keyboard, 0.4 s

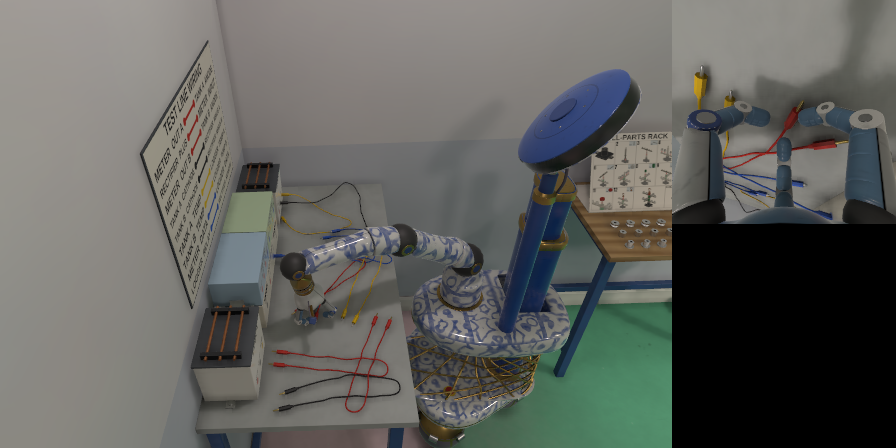R -90 1115 954, 20 97 17, -93 13 35, 35, tips 0 -25 133, 22 13 133, -22 13 133. Base. Camera 1134, -2 63 78, 100 3 0

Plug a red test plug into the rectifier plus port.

> a12 r14 w19 k11 j13 x11 thumb 0 3 0 index -1 0 0 middle 1 0 0
